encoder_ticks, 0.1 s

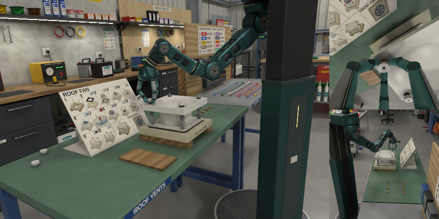R joints -83 46 79 -16 -89 -159, 175 560 992, -1 0 -100, -54 -84 1, 28, tips 0 -22 153, 19 11 152, -20 12 153. Torso joints 676. Base. Camera -839 1012 1233, 86 -44 -26, -47 -88 -6
1099,2576,2948,1864,1038,241,28,0,-22,153,19,11,152,-20,12,153,676,0,0,2048

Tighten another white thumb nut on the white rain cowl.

1066,2618,2854,1680,965,517,12,0,-19,152,16,9,151,-16,10,152,676,0,0,2048
